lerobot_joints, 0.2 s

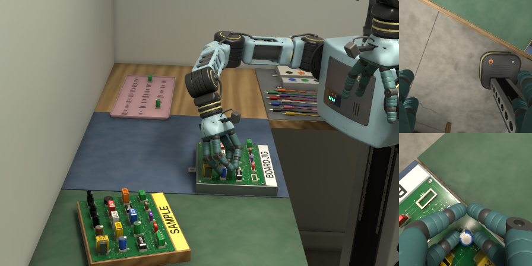R joints 96 17 -95 71 -59 71 -148, 510 51 69, -14 48 -86, 95 30 1, 0, tips 19 -6 130, 19 9 130, -19 15 131, -19 -14 131. L joints 169 47 -146 73 -51 115 -81, 402 404 355, 0 0 -100, 0 -100 0, 112, tips 19 66 131, 19 -66 131, -19 -66 131, -19 66 131. Torso joints 631. Base. Camera 1200 1217 755, -42 -81 -40, -90 44 5
{"right_j1.pos": 95.8, "right_j2.pos": 16.5, "right_j3.pos": -94.8, "right_j4.pos": 71.2, "right_j5.pos": -58.9, "right_j6.pos": 70.8, "right_j7.pos": -148.0, "right_grip.pos": 0, "right_thumb_x.pos": 18.7, "right_thumb_y.pos": -6.0, "right_thumb_z.pos": 130.2, "right_index_x.pos": 18.6, "right_index_y.pos": 9.0, "right_index_z.pos": 130.1, "right_middle_x.pos": -18.6, "right_middle_y.pos": 15.4, "right_middle_z.pos": 130.6, "right_ring_x.pos": -18.6, "right_ring_y.pos": -13.6, "right_ring_z.pos": 130.8, "left_j1.pos": 168.8, "left_j2.pos": 46.5, "left_j3.pos": -146.3, "left_j4.pos": 72.6, "left_j5.pos": -50.6, "left_j6.pos": 115.1, "left_j7.pos": -80.7, "left_grip.pos": 100, "left_thumb_x.pos": 18.6, "left_thumb_y.pos": 66.1, "left_thumb_z.pos": 131.1, "left_index_x.pos": 18.6, "left_index_y.pos": -66.1, "left_index_z.pos": 131.0, "left_middle_x.pos": -18.6, "left_middle_y.pos": -66.1, "left_middle_z.pos": 131.0, "left_ring_x.pos": -18.6, "left_ring_y.pos": 66.1, "left_ring_z.pos": 131.0, "t1.pos": 631.3, "forward.pos": 0.0, "left.pos": 0.0, "turn_left.pos": 0.0}

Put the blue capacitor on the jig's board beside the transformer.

{"right_j1.pos": 95.7, "right_j2.pos": 16.5, "right_j3.pos": -94.8, "right_j4.pos": 71.2, "right_j5.pos": -58.9, "right_j6.pos": 70.7, "right_j7.pos": -148.0, "right_grip.pos": 18, "right_thumb_x.pos": 18.8, "right_thumb_y.pos": -18.4, "right_thumb_z.pos": 131.3, "right_index_x.pos": 18.6, "right_index_y.pos": 18.7, "right_index_z.pos": 131.3, "right_middle_x.pos": -18.6, "right_middle_y.pos": 18.1, "right_middle_z.pos": 131.1, "right_ring_x.pos": -18.6, "right_ring_y.pos": -17.6, "right_ring_z.pos": 131.3, "left_j1.pos": 168.8, "left_j2.pos": 46.5, "left_j3.pos": -146.3, "left_j4.pos": 72.5, "left_j5.pos": -50.6, "left_j6.pos": 115.1, "left_j7.pos": -80.7, "left_grip.pos": 100, "left_thumb_x.pos": 18.6, "left_thumb_y.pos": 66.1, "left_thumb_z.pos": 131.1, "left_index_x.pos": 18.6, "left_index_y.pos": -66.1, "left_index_z.pos": 131.0, "left_middle_x.pos": -18.6, "left_middle_y.pos": -66.1, "left_middle_z.pos": 131.0, "left_ring_x.pos": -18.6, "left_ring_y.pos": 66.1, "left_ring_z.pos": 131.0, "t1.pos": 631.2, "forward.pos": -0.1, "left.pos": 0.0, "turn_left.pos": 0.0}
